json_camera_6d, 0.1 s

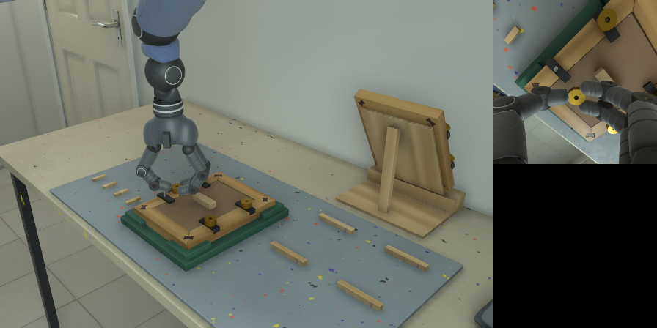R -152 58 1078, 2 90 44, 100 0 -5, 14, tips 0 -20 158, 15 16 160, -15 17 160. Base. Camera 614, -1 -90 -44
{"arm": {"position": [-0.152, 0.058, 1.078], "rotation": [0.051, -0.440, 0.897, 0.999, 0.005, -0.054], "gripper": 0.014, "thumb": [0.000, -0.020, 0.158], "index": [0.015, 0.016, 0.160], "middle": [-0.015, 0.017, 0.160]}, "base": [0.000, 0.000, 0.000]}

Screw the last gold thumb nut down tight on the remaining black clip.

{"arm": {"position": [-0.176, 0.050, 1.094], "rotation": [-0.294, -0.422, 0.858, 0.956, -0.140, 0.259], "gripper": 0.001, "thumb": [0.000, -0.016, 0.156], "index": [0.015, 0.013, 0.159], "middle": [-0.015, 0.013, 0.158]}, "base": [0.000, 0.000, 0.000]}
